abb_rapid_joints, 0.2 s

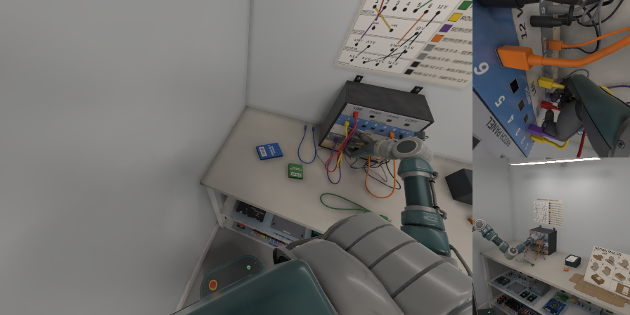R joints -26 42 53 88 80 -64 125, 385 -625 123, 99 12 -8, -6 -12 -99, 8, tips 18 30 106, 18 63 107, 6 44 74, -10 40 64, -21 39 59. Torso joints 722. Base. Camera 116 -33 633, 54 -21 -82, -37 -93 0
MoveAbsJ [-26.4,41.6,53.2,87.5,79.7,-63.9,125.3], vmax, fine, tool0;
g_MoveTo 8.0;
Set_thumb [17.5,30.5,106.3];
Set_index [18.1,63.1,106.7];
Set_middle [5.9,43.8,74.2];
Set_ring [-9.7,40.2,63.6];
Set_little [-21.5,39.1,58.7];
Set_torso [721.8];
Set_base [0.0,0.0,0.0];

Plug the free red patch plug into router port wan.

MoveAbsJ [-26.8,40.9,53.7,87.8,80.1,-64.1,124.8], vmax, fine, tool0;
g_MoveTo 10.7;
Set_thumb [17.2,29.7,106.8];
Set_index [17.1,67.7,107.7];
Set_middle [5.7,43.8,74.4];
Set_ring [-9.7,40.2,66.1];
Set_little [-21.4,39.1,59.3];
Set_base [0.0,-0.1,0.0];
